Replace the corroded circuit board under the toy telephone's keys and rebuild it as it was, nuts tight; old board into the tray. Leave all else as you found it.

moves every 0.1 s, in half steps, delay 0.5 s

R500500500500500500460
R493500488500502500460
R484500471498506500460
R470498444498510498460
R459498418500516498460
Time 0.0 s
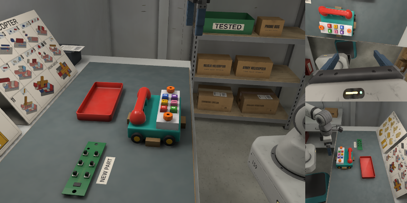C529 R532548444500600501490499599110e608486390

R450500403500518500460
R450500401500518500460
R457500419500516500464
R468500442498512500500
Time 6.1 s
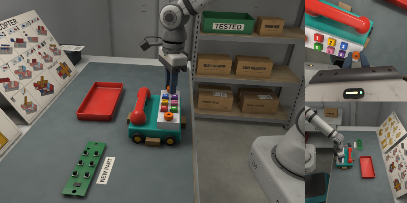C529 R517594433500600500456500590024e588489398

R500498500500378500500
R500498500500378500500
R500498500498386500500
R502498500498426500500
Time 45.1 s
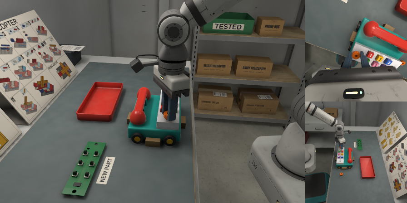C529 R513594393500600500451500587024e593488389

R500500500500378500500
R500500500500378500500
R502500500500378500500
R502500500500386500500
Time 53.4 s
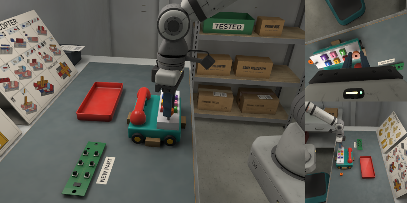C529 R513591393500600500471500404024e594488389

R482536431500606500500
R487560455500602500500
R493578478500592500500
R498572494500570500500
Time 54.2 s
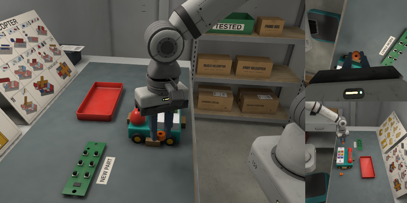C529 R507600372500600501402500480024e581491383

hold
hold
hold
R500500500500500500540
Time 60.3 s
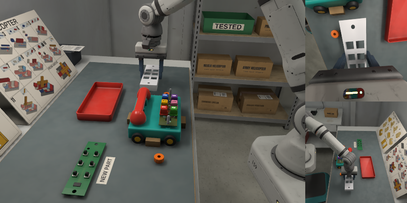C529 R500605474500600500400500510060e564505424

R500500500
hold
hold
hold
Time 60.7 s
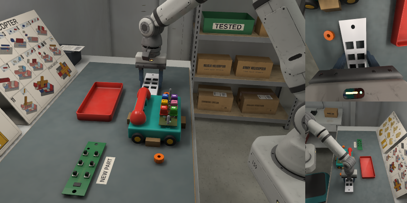C529 R500611474500600500400500510060e563506425

R500500500500500500510
R500500500500500500506
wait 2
R500494500
R500478500
R500464500
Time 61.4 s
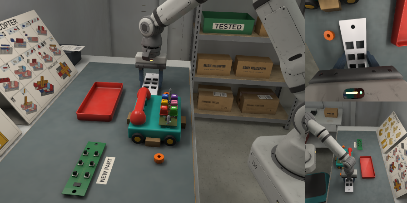C529 R500611474500600500400500510065e563506425

R500458500
R500466500
R500482500
hold
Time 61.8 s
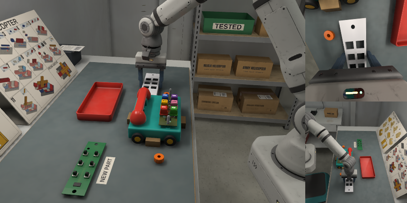C529 R500610474500600500400500510066e563506425

hold
R500478500500502500460
R500452496500508500500
R503424480500532500500
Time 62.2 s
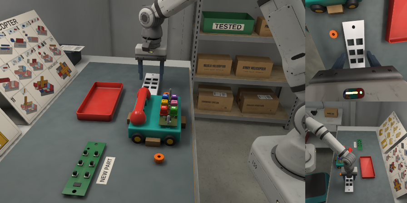C529 R500603474500600501400500510066e565504423

R505416458500558500500
R511436423500572500500
R515468393500572500500
R518490379500568500500
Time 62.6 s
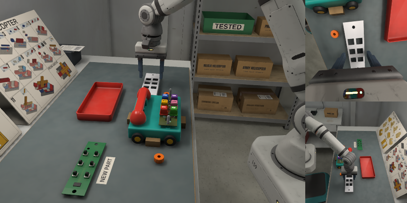C529 R500600474500600500401500511061e566503422

R520496376500566500500
R520498378498564498500
R518500377498564498500
R518500377500564500500
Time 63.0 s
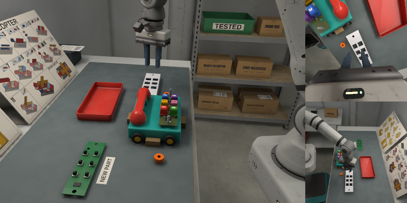C529 R502586462500600500414500550026e573497414

R518500377500564500500
R518506383498564500500
R516516399498560500500
R510532435498544500500
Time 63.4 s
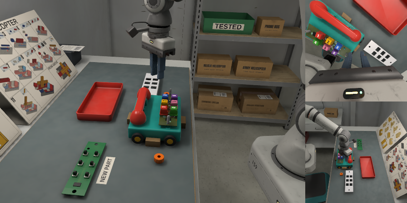C529 R506585436500600500447500585026e582491401

R502544472498528500500
R500548494
R500540500
R500522500500500500500
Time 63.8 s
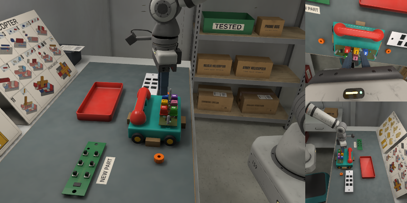C529 R510586410500600501491499600026e591488393

hold
R500500500
hold
R500500502500500500487
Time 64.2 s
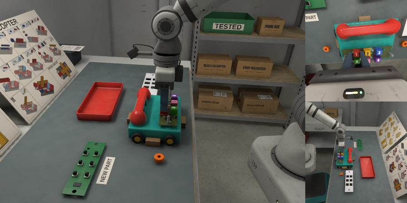C529 R511595404500600500508500600026e590488391

hold
hold
hold
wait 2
R500500498500500500492
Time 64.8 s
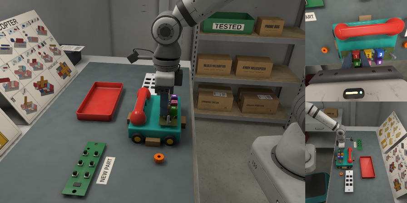C529 R511596404500600500508500600026e588489392

hold
R498498500
R496496500
R498494500
R500490500
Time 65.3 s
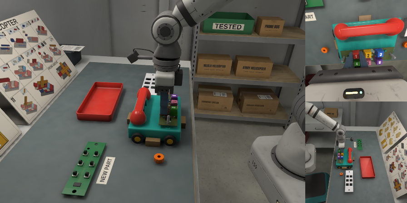C529 R511596405500600500508500600018e588489392

R500486500
R498484500
R498484500
R500490500
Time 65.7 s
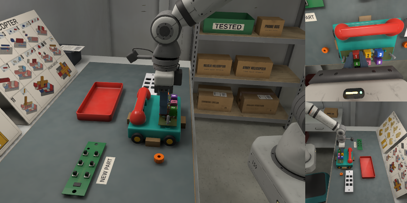C529 R510596404500600500508500600018e588489392

hold
hold
hold
R498478498
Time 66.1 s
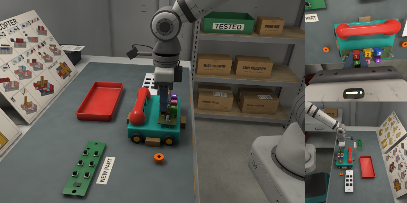C529 R510593404500600500508500600018e589489392

R489458491
R464458464
R434472436
R415488419
R410496416
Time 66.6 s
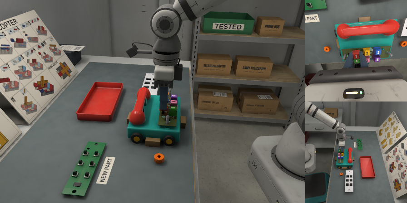C529 R510592404500600500508500600018e589488391

R410500414
R410502412
R410502414
R410504414500502500500
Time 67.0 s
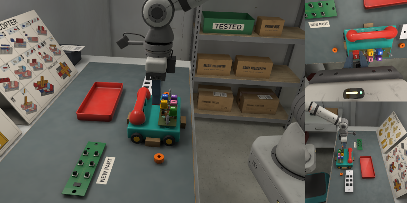C529 R503585397500600500508500600018e587489390

R408508414
R414520417
R434552438
R457580459
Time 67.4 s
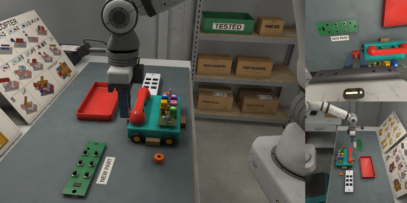C529 R484584379500600500508500600018e570495385

R479578481498500502500
R494556494
R502526502
hold
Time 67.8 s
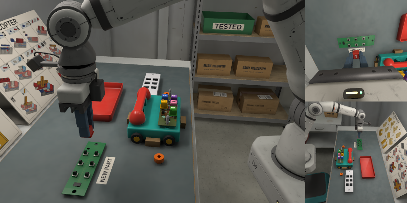C529 R465586361501600501509499600018e552505377

hold
R500500502
hold
hold
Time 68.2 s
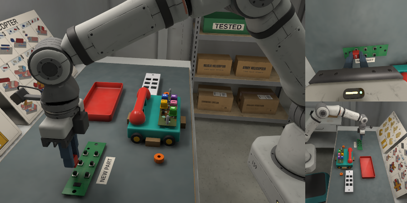C529 R459601355500600500509500600018e544512374

R502510500
R502522498
R502530498
R500528500
R500526500
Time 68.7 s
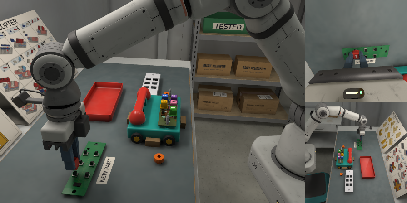C529 R459602356500600500509500600018e544512374

R500528500
R500526500
hold
R500514500
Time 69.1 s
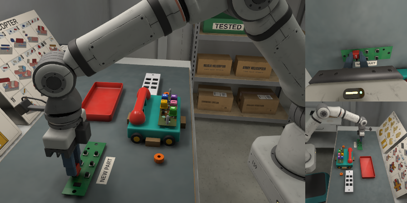C529 R459607355500600500509500600018e543513374

R500506500
R500504500
hold
hold
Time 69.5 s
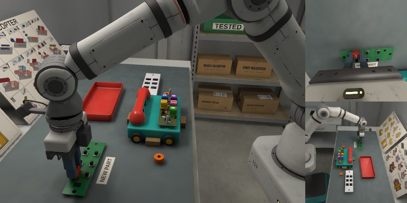C529 R459608355499600500509500600018e542514373

R500500500
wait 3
R500500500500500500510
R500500500500500500508
hold
hold
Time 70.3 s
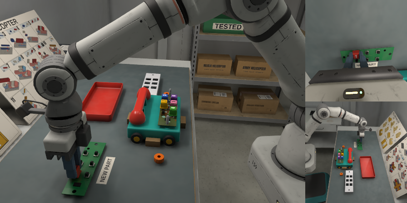C529 R459608355500600500509500600018e542514374

R500492500
R500474500
R502448502
R506416506
R519402517
R545416539
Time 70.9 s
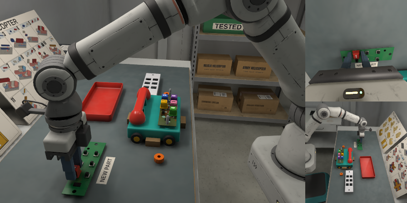C529 R459608355500600500509500600028e542514374

R572446559
R587474571
R591492576
R593498578
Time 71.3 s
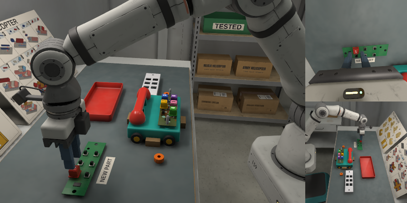C529 R460595356500600500509500600026e548509375

R593498578
R593498576
R593500578
R593500578
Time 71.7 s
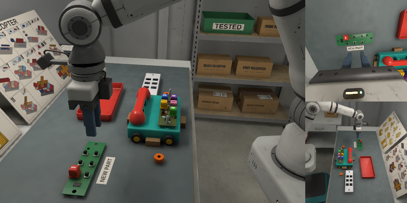C529 R475585369500600500509500600026e565497382

R593502576
R587508573
R570520560
R540536533
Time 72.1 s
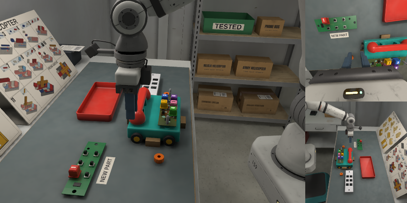C529 R493585383500600500509500600026e578491387

R513546511
R500544502
R500534502
hold
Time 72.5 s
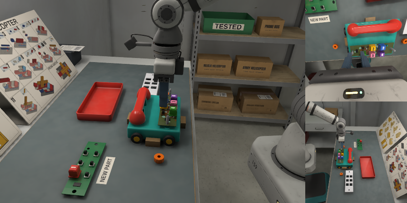C529 R512586399500600500509500600026e595487390

R500504500
hold
hold
R500500500500500500486
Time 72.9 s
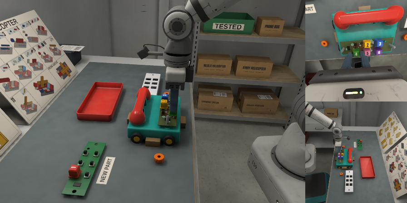C529 R517595404500600500509500600026e594488391

hold
hold
hold
hold
R500500500500500500492
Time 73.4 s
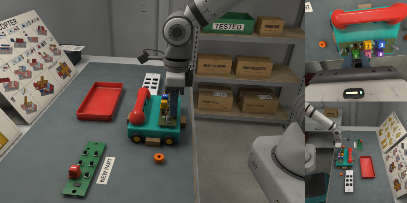C529 R517596404500600500509500600026e594488391

hold
R502498500
hold
R502496500
R502492500
R500488500
R500486500
R500484500
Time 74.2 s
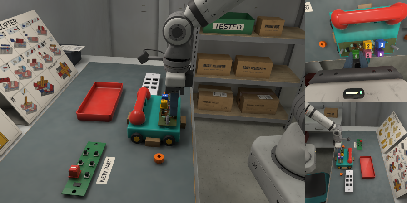C529 R517596404500600500509500600018e594488391

R500486500
R502492500
hold
R500500500
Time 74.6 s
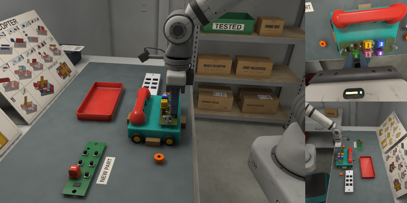C529 R518595404500600500509500600018e595487391

hold
R498492498
R496470496
R483458483
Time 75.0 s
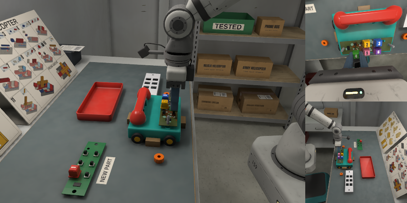C529 R518592404500600500509500600018e596487390

R455464457
R427478431
R413492417
R410498414
R410502414
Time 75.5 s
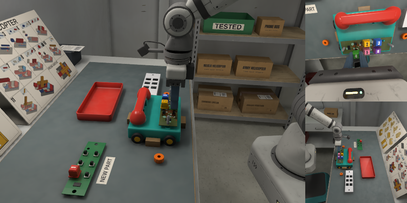C529 R517588403500600500509500600018e598487390

R410502414
R408502414
R408504414
R410510414
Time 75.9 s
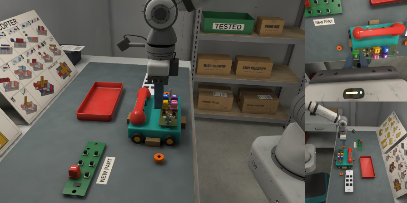C529 R502584389501600501509499600018e584490388

R419526421
R440560442
R462580464
R483572485
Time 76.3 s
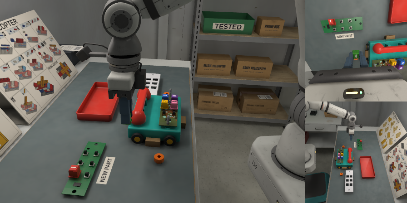C529 R485584373501600500509499600018e571494383

R496548496
R502522500
hold
hold
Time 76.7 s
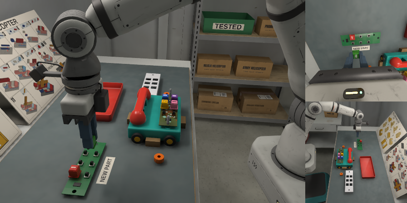C529 R468590357501600500509500600018e554504376

R500512502
R500524502
R500530500
R500528500
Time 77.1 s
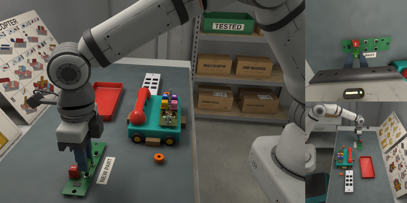C529 R466602355500600500509500600018e549508374

R502528500
R502528502
R502524500
R502522500
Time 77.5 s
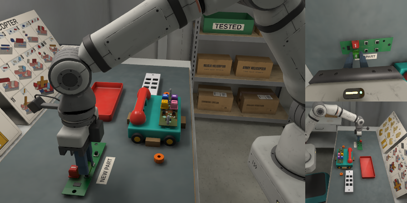C529 R466605355500600500509500600018e548509374

R500514500
R500504500
R500502500
hold
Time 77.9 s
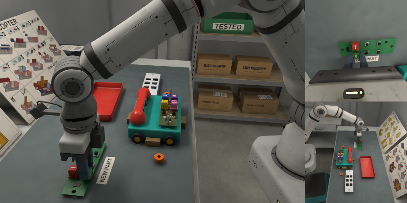C529 R466608355499600500509500600018e547510374

hold
R502502500500502500510
R502502500500502500508
hold
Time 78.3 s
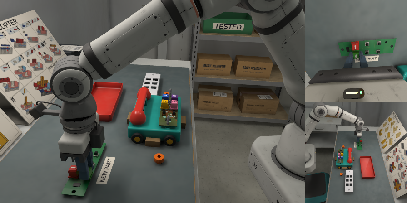C529 R466608355500600500509500600018e547510374

hold
R500486500
R498464500
R500432504
R507404510500498500500
R522402533
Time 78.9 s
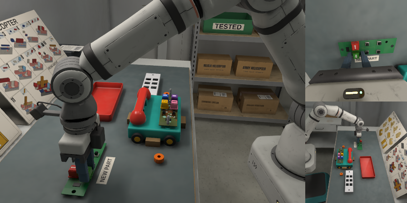C529 R466608355500600500510500599026e547510374

R544428565
R560460590
R569482602
R571496604
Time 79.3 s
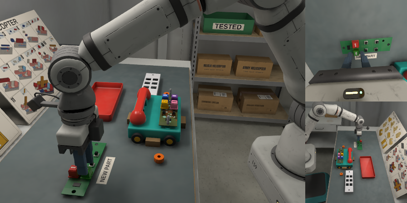C529 R466601355500600500510500599026e550508374

R571500606
R571500606
R571500606
R573500606
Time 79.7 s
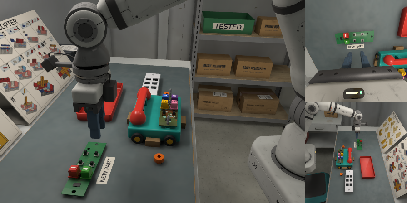C529 R474585367500600500509500600026e561499381

R571500606
R571502604
R569506602
R553520581
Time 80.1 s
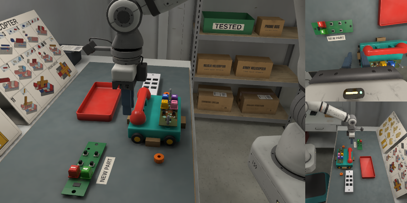C529 R489585389500600499509501600026e575492388

R529540544
R509550515
R502546504
R502532502500498500500
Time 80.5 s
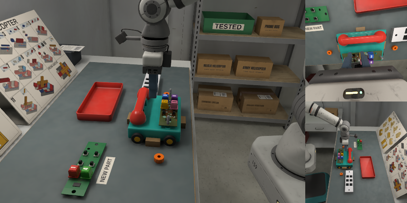C529 R505585411500600499509501600026e587489393

hold
hold
hold
hold
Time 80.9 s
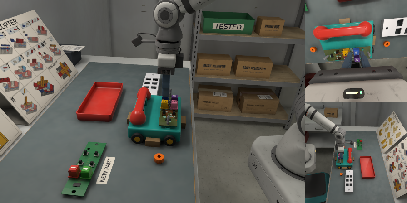C529 R512592422500600500509500600026e588489396

R498500498500500500486
hold
hold
hold
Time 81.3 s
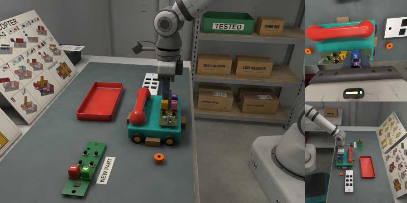C529 R512596422500600500508500600026e587489396

hold
R500500500500500500492
hold
R496500500
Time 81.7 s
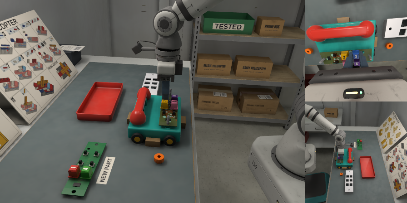C529 R512596422500600500508500600019e586489396

R496498500
R498494500
R500490500
R500488500
R498486500
R498484500
R500486500
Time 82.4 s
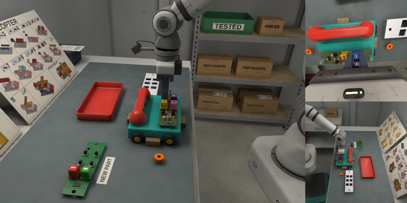C529 R512596422500600500508500600018e586489396

hold
hold
hold
R498478498
